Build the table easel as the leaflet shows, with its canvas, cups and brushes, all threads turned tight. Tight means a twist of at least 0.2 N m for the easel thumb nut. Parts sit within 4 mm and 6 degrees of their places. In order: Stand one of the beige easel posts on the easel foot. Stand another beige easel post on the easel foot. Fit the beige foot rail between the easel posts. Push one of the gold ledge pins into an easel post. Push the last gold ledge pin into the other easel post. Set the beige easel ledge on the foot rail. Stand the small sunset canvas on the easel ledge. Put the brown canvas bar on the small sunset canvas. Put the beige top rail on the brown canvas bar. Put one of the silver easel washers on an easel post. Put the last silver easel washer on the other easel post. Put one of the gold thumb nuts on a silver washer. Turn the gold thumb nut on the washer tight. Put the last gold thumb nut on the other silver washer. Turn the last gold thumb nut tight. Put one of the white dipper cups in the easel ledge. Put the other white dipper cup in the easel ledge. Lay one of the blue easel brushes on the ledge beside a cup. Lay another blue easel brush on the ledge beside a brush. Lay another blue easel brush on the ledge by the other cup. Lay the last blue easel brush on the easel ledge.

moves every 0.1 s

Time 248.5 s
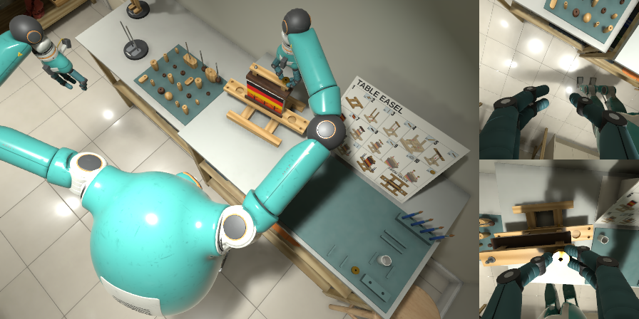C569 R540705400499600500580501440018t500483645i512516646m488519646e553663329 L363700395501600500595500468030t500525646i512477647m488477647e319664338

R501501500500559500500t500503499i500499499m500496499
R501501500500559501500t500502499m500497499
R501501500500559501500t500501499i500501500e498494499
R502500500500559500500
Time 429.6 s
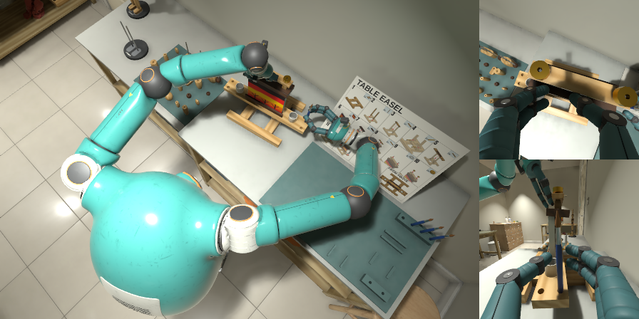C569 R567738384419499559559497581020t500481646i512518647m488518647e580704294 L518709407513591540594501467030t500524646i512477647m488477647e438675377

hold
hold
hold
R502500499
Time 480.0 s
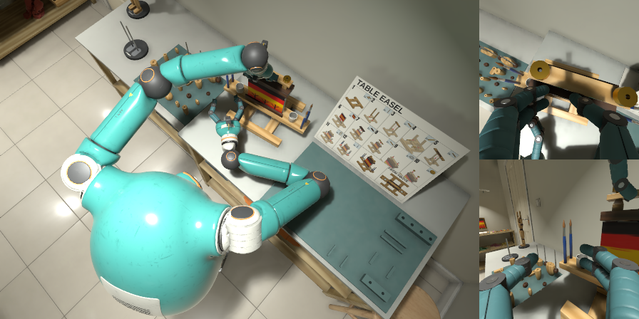C569 R488736398492499600600498508063t500459645i512539646m488539646e562734315 L518709407513590540594501467030t500524645i512477647m488477647e438676377

L499500499
hold
L499500499
hold
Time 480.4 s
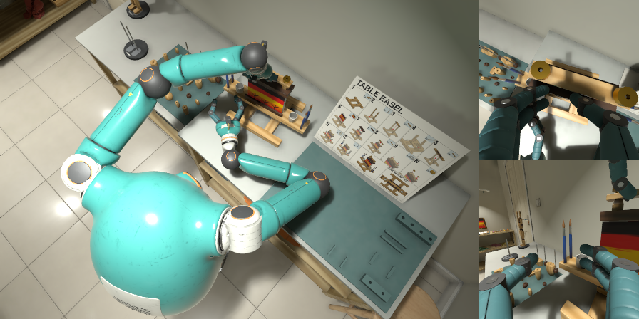C569 R488736398492499600600498508063t500459645i512539646m488539646e562734315 L518709407513590541595501467031t500525645i512477647m488477647e438676377

L500500498
hold
L499500499t500500501
L499500499
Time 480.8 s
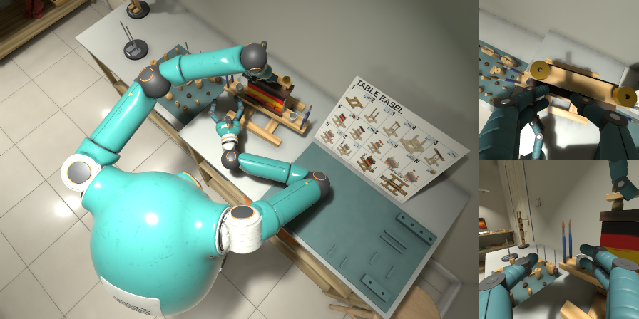C569 R488736398492499600600498508063t500459645i512539646m488539646e562734315 L517709406514590541595500467031t500525646i512477647m488477647e438676378

L498501497t500499500
L498501496
L498500498
hold
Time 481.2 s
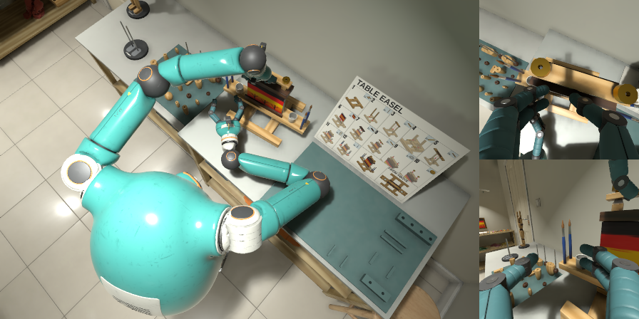C569 R488736398492499600600498508063t500459645i512539646m488539646e562734315 L517709405514590541595500467030t500524645i512477647m488477647e437676378

hold
hold
hold
L497493494t500508500i500492500m500492500
L494486489t500517500i500484500m500484500
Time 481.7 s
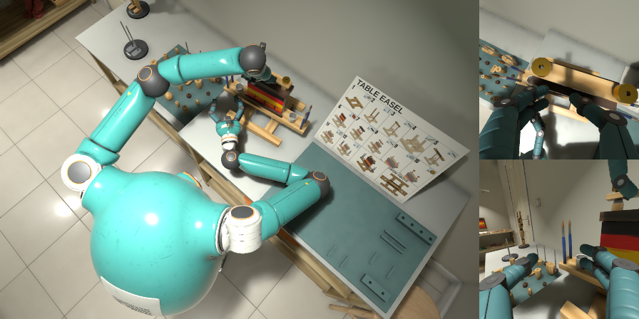C569 R488736398492499600600498508063t500459645i512539646m488539646e562734315 L516709405513590540595501467030t500524645i512477647m488477647e436675378

L493481486i500484500m500484500
L493481485
L492480485
L492481486
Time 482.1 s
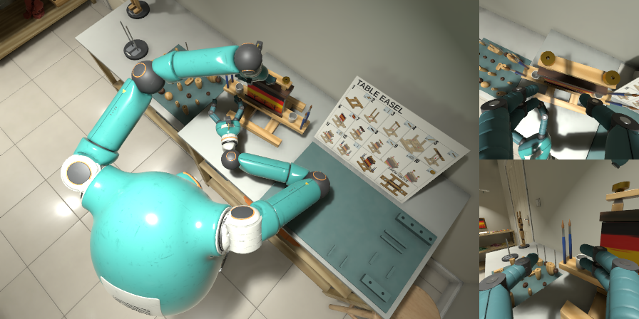C569 R488736398492499600600498508063t500459645i512539646m488539646e562734315 L513700398514590541595500467062t500540645i512461647m488461647e434671378

L493482488e494481497
L494486490e493481497
L496492494e495488498
L499498497
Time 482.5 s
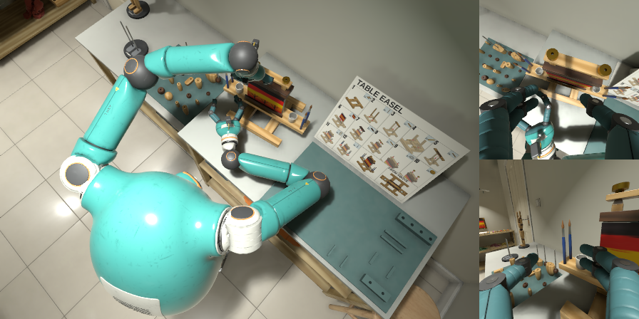C569 R488736398492499600600498508063t500459645i512539646m488539646e562734315 L510694393514590541595500467063t500541645i512460647m488460647e432664377

hold
hold
hold
hold
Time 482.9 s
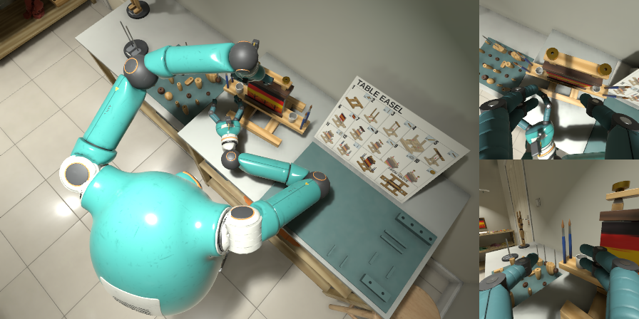C569 R488736398492499600600498508063t500459645i512539646m488539646e562734315 L510694393513590540595500467063t500541645i512460647m488460647e432664377

hold
hold
hold
hold
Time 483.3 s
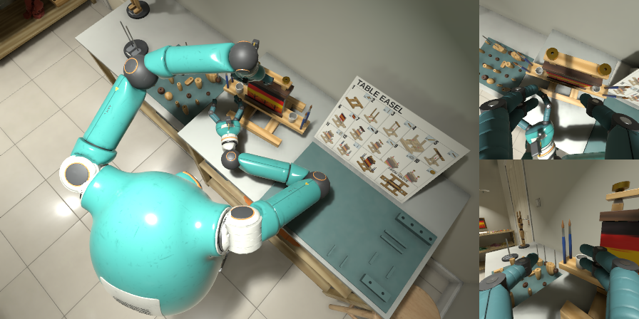C569 R488736398492499600600498508063t500459645i512539646m488539646e562734315 L510694393514590540595500467063t500541645i512460647m488460647e432664377

hold
hold
hold
hold
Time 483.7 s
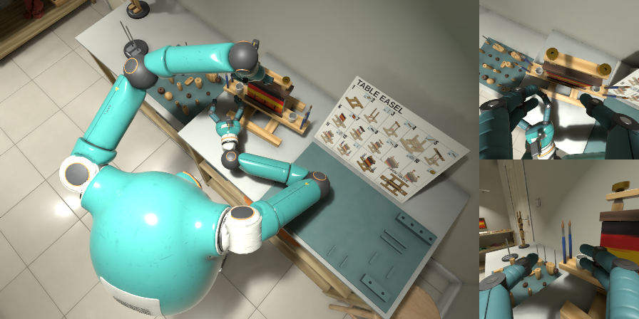C569 R488736398492499600600498508063t500459645i512539646m488539646e562734315 L510694393514590540595500467063t500541645i512460647m488460647e432664377

done
